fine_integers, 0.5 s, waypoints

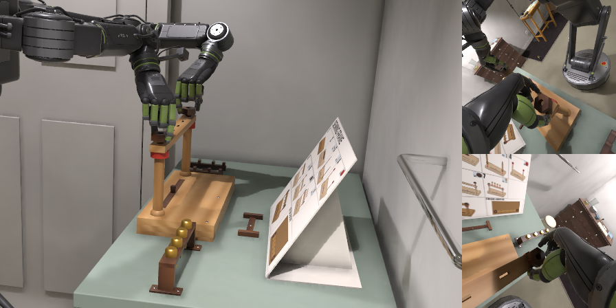R 531 -41 235, -1 0 -100, 62 -78 -1, 37, tips 15 11 124, 15 82 126, 6 43 74, -10 41 63, -22 39 57. L 522 284 237, -1 -1 -100, 46 89 -1, 37, tips 15 -11 124, 15 -82 126, 6 -44 73, -10 -41 63, -22 -40 57. Base. Camera 867 -1336 547, -13 96 -25, 99 15 7
53096,-4146,23462,-29606,-10356,58,3684,1484,1089,12440,1496,8228,12569,631,4318,7372,-1000,4107,6298,-2157,3879,5700,52185,28381,23709,-7505,-30465,188,3720,1462,-1068,12437,1495,-8187,12563,649,-4388,7318,-988,-4088,6321,-2191,-3993,5727,0,0,0

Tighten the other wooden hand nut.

53013,-4119,23543,-23108,-21187,-30,3679,1490,1024,12436,1495,8221,12572,631,4317,7413,-999,4016,6526,-2125,3891,5963,52210,28622,23747,5220,-30929,70,3774,1456,-1079,12439,1489,-8207,12563,650,-4381,7435,-987,-3984,6613,-2082,-3974,5875,-7,-1,-1
